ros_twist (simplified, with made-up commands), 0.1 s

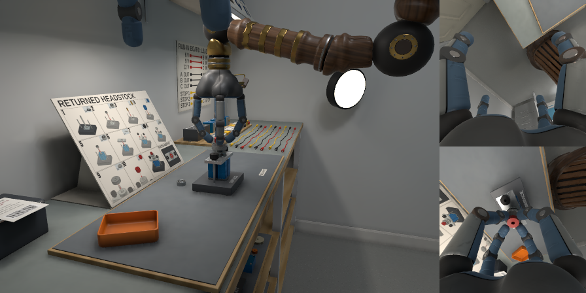R 534 -385 156, 0 0 -100, -18 98 0, 31, tips 0 -25 179, 26 -1 179, 1 26 179, -25 0 178. L 559 205 368, 0 0 -100, 0 -100 0, 195, tips 0 110 179, 110 0 179, 0 -110 179, -110 0 179. Base. Camera 412 435 322, 14 -96 -23, -99 -15 0

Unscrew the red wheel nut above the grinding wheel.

right_twist: {linear: {x: 0.000, y: 0.000, z: 0.000}, angular: {x: 0.00, y: 0.00, z: -1.78}}
right_gripper: {position: 0.032}
right_thumb: {thumb_x: 0.000, thumb_y: 0.000, thumb_z: 0.000}
right_index: {index_x: -0.003, index_y: 0.010, index_z: 0.000}
right_middle: {middle_x: -0.010, middle_y: -0.001, middle_z: 0.002}
right_ring: {ring_x: 0.000, ring_y: 0.000, ring_z: 0.000}
left_twist: {linear: {x: 0.000, y: 0.000, z: 0.000}, angular: {x: 0.00, y: 0.00, z: 0.00}}
left_gripper: {position: 0.195}
left_thumb: {thumb_x: 0.000, thumb_y: 0.000, thumb_z: 0.000}
left_index: {index_x: 0.000, index_y: 0.000, index_z: 0.000}
left_middle: {middle_x: 0.000, middle_y: 0.000, middle_z: 0.000}
left_ring: {ring_x: 0.000, ring_y: 0.000, ring_z: 0.000}
cmd_vel: {linear: {x: 0.000, y: 0.000}, angular: {z: 0.00}}
